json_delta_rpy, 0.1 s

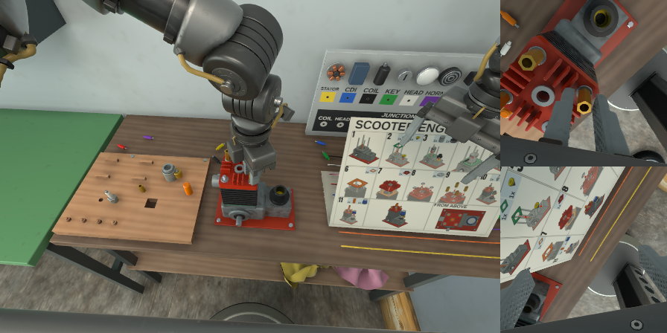R 428 -341 266, 0 0 -100, -76 -65 0, 110. L 427 14 186, 0 0 -100, -89 -46 0, 21. Base. Camera 125 4 607, 61 3 -79, 5 -100 0

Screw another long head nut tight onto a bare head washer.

{"left": {"position": {"x": 0.1, "y": 0.4, "z": 0.0}, "rotation": {"roll": 0.1, "pitch": 0.0, "yaw": 11.7}}}
